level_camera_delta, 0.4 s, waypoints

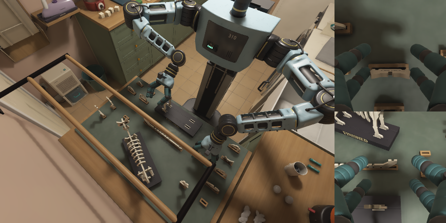R -52 616 420, -50 59 -63, -78 0 62, 55, tips 19 -36 131, 19 35 131, -19 35 131, -19 -35 131. L 167 717 155, -32 87 -38, -77 0 64, 50, tips 19 33 131, 19 -33 131, -19 -37 131, -19 37 131. Base. Camera 1661, 1 87 49, 100 -1 0

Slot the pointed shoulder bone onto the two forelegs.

R373494490499500500501i500500500m500500500r500500500 L466468559500534500501t500500500i500499500m500505500r500494500 B500500500
